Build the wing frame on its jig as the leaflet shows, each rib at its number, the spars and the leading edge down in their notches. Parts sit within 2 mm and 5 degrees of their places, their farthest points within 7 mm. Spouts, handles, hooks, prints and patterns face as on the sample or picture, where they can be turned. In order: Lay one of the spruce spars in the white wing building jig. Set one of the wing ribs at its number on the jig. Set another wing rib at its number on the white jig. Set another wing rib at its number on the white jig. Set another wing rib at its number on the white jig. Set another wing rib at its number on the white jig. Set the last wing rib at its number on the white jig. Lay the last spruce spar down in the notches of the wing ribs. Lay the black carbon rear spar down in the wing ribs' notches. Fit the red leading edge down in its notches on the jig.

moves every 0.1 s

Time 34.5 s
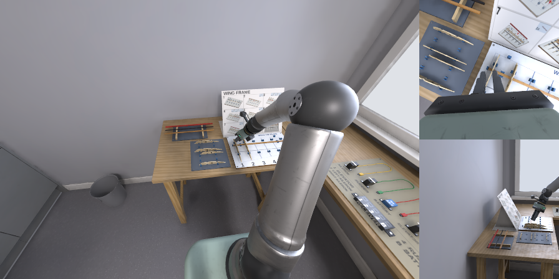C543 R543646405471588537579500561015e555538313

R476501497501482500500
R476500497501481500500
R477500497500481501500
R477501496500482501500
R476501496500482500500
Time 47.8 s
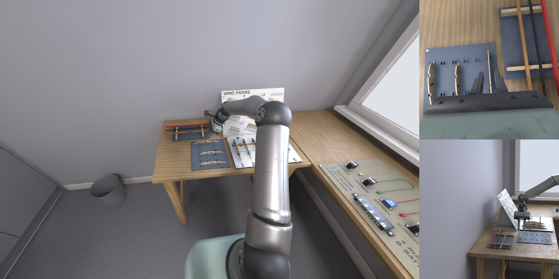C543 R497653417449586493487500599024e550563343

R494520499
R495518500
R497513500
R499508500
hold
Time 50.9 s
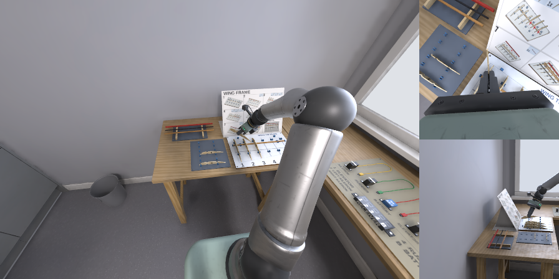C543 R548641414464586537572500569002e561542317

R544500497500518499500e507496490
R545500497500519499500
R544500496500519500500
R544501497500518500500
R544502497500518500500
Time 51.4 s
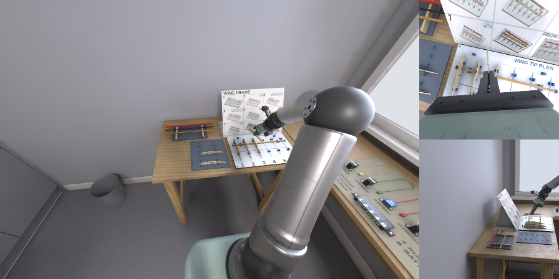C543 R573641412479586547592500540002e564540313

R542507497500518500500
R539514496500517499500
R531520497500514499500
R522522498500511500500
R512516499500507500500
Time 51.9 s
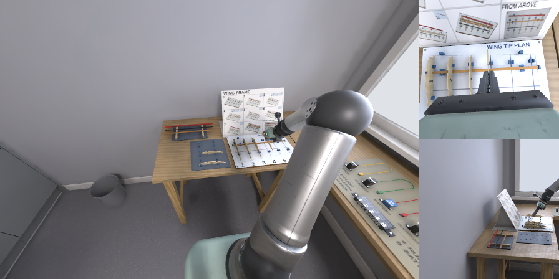C543 R590650411493586551599500514002e567543315

R505508500500503500500
R501503500
hold
hold
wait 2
R500502500
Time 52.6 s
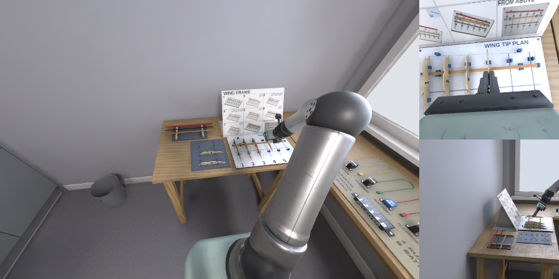C543 R591651411493586551599500513002e568544316

R500505500
R499510500
R499514500
R500515500
R501513500
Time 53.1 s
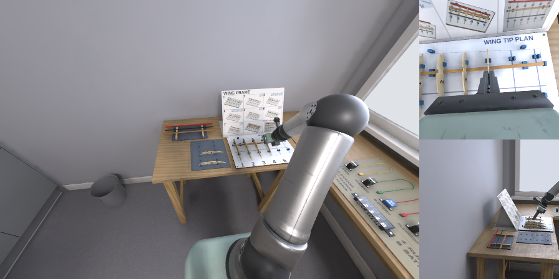C543 R591658411493586551599500513002e570546318

R500511500
R499510500
R500507500
R500505500
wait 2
R500503500
R500501500500500500522
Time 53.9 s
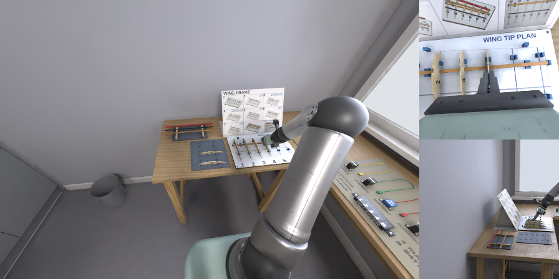C543 R591660411493586551599500513002e572548319

R500500500
hold
hold
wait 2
R500498500
R500494500
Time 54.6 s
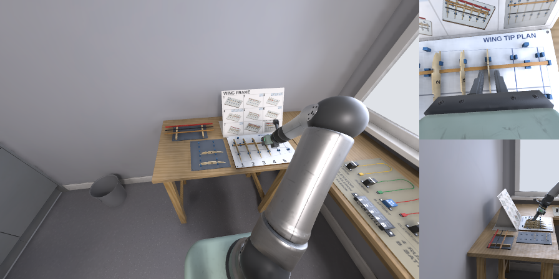C543 R591660411493586551599500513024e572548319

R500487500
R499480500499499500500
R497477499499496500500e493491491
R495477498500492500500
R488481494500488500500
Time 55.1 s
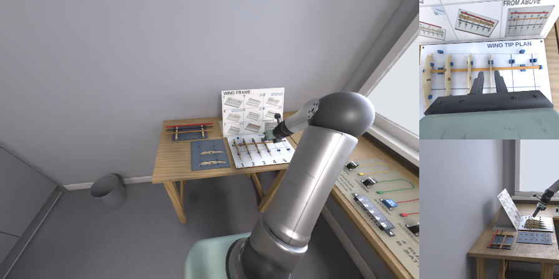C543 R589650410490586550598500519024e569543315

R477485492500485499500
R470492488500483499500
R467498486499482499500
R464501486499481500500
R464501486499481500500
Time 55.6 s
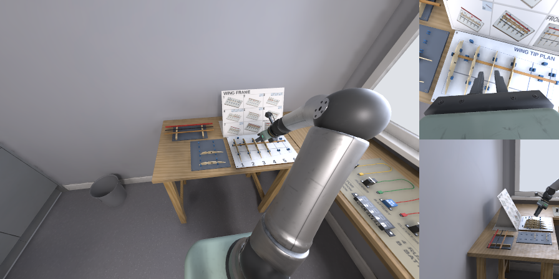C543 R575646405478587545589498546024e567539309

R465501485499482500500
R464501485500482500500
R465501485500482499500
R465501484499482499500
R464501485499481500500
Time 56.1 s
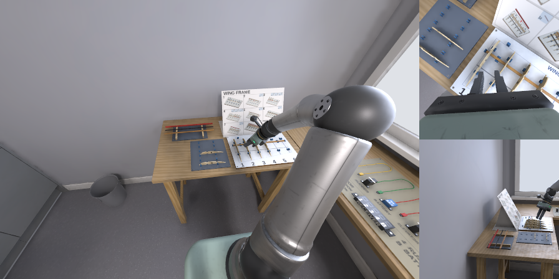C543 R554646395464587533564498576024e564537307

R465501485499481500500e499499499
R466501485499482499500
R466501484499482499500
R465501484499482500500
R466500484500482500500
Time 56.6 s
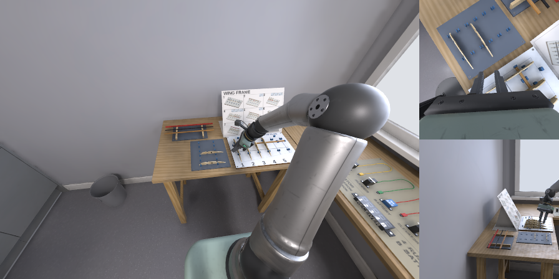C543 R534647387456588517534499594024e561537307

R466500484500482500500
R466501484499482500500
R466503484499482499500
R465505485499483499500
R469507486499485500500
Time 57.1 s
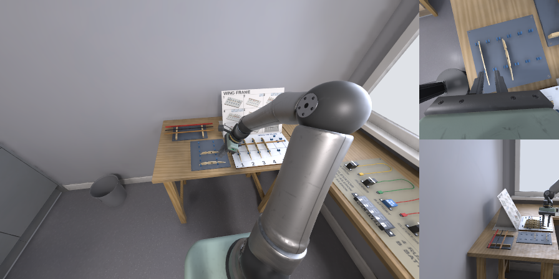C543 R515648378454589500500500600024e556537310

R475508489500489500500
R484506493500493500500
R492503496
R498501499500499500500
hold
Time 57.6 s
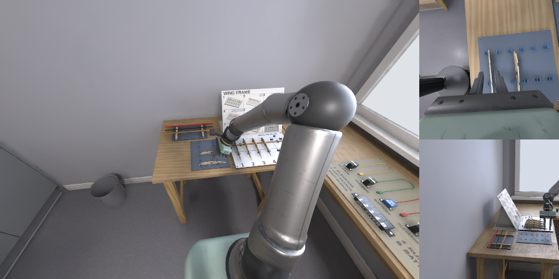C543 R507651374455589495488500599024e554538313

hold
hold
hold
R499502500
R498506501e505504505
R496512501
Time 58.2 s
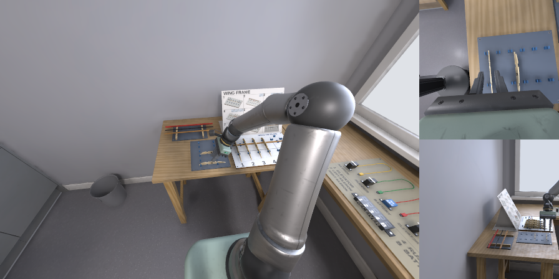C543 R507652374455589494488500599024e555539314

R495518501
R494520500
R496518500
R497513500
R498508500
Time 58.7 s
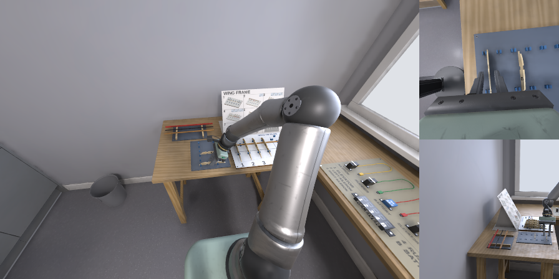C543 R504661374454589494488500599024e556543321

hold
hold
R500500500500500501476
hold
hold
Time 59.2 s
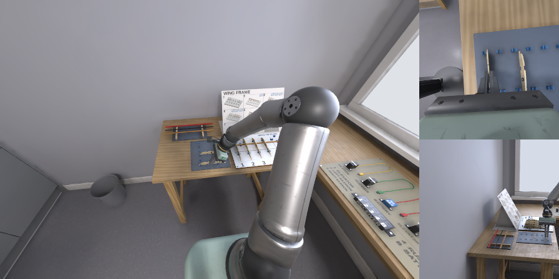C543 R504662374454588494488500599002e557544321

hold
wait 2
R500498500
R500494500
R500486500
R500479500
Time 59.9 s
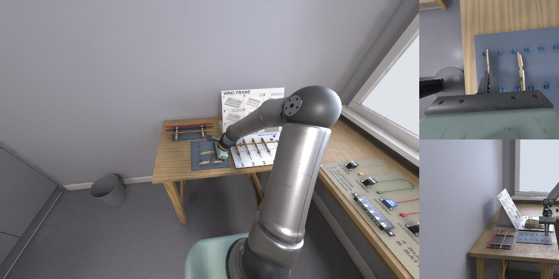C543 R504659374454589495488500599002e556542319

R501473501500504500500
R503470502500508500500
R511470505500513500500
R520473509499516500500
R531482513499517500500
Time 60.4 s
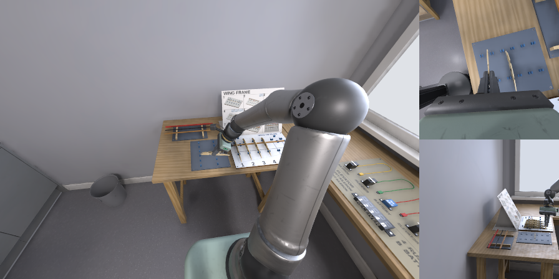C543 R509643377454589503506500600002e553534307

R539492516500518500500
R545498517500519500500
R546500517500518500500
R546500518501518500500e513502499
R547500518500519500500e513503500
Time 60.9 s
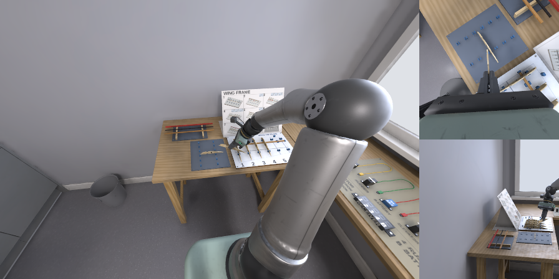C543 R533641386457588519540500591002e557534304

R547500518500518499500e511503501
R546500518500518499500
R546500517500518500500
R547500517501518500500
R547500517501519500500
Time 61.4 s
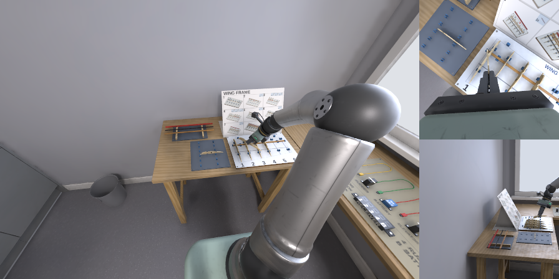C543 R556641395465589531567500574002e563536305

R547501517500519500500
R547501518500518499500
R547500517500518499500
R548500516500518500500
R547501516500518500500
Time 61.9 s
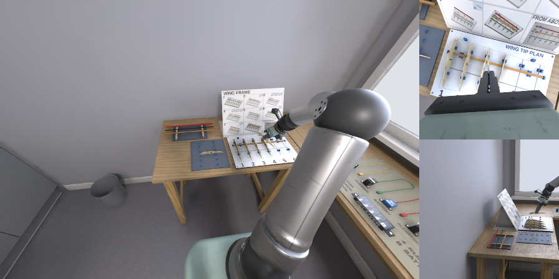C543 R585641405479589542590501543002e568541311

R544507516500518499500e511512513
R540514514500517499500
R532520511501515500500
R521522508501511500500
R512515504500507499500
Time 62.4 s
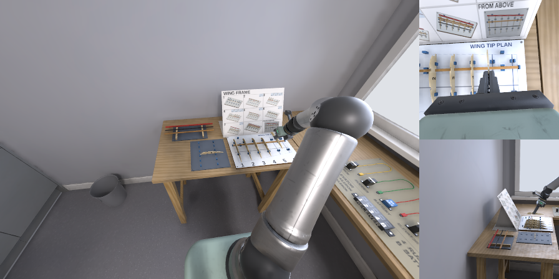C543 R605649412492589546599500516002e573548318

R505507501
R501503500500501500500
hold
hold
hold
hold
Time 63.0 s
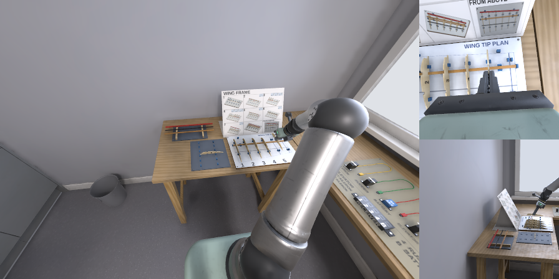C543 R606651413494589546599500513002e574549320

R500502500
R500505500
R500510500
R499515500
R499515500
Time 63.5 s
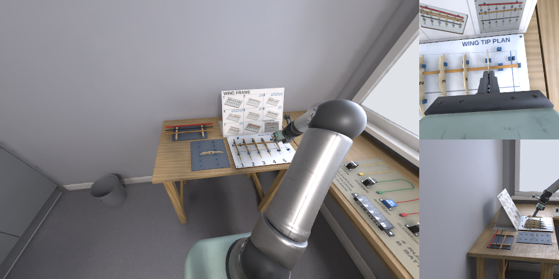C543 R606657413494589546599500513002e575551321

R500513500
R500511500
R500510500
R500507500
R500506500
hold
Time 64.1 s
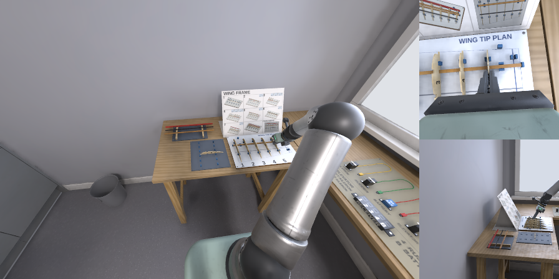C543 R606661413494588547599500513002e577553323

hold
R499503500
R499501500499500500522
R500500500
hold
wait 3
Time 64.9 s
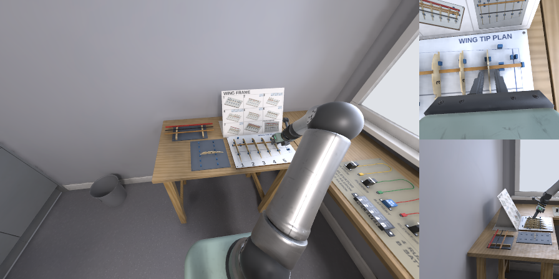C543 R606661413494589546599500513024e577553322

R500498500
R500494500
R500487500
R499480500500499500500
R497476499500496500500
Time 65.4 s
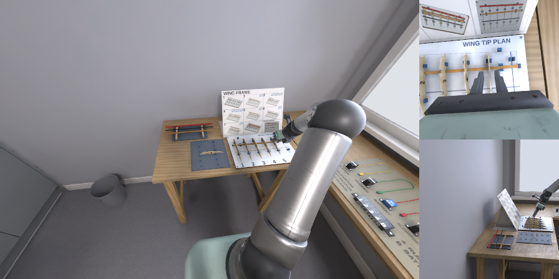C543 R606654413493589546599500514024e575551321

R493476499500492500500
R484480498500488500500
R473486496500484500500
R465493494500482501500
R460498493500482501500e500495492
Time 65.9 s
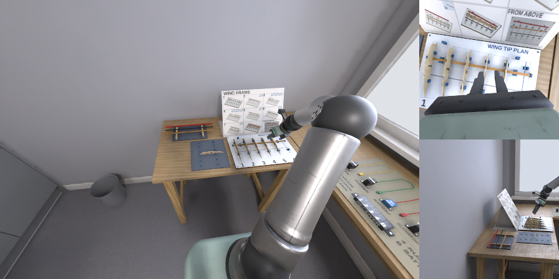C543 R592646410481589542591500540024e572546316

R458501493501482500500
R458501492501482500500
R457501493500481501500
R457500493500481501500
R458501492500482500500
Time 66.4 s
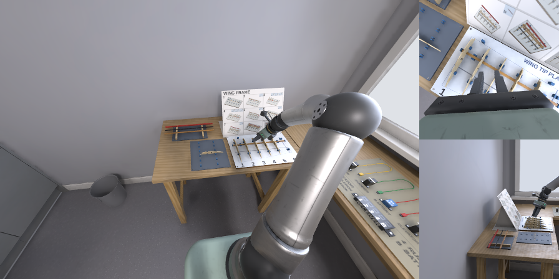C543 R569646406467588534572500570024e570543314

R458501492500482500500
R458501492500482501500
R459501492500481501500
R459500492500481500500e496501505
R458501492500482500500e496502505
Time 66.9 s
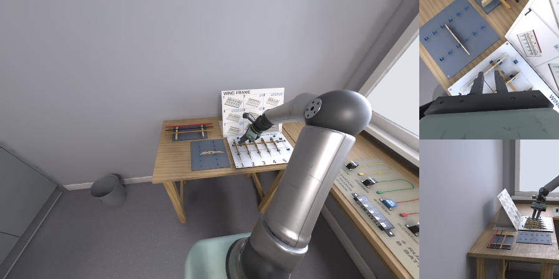C543 R545647402457588520543500591024e567543315

R459501491500482500500
R459501492500482500500
R459500492500481501500
R459501492500481501500
R459503491500482500500
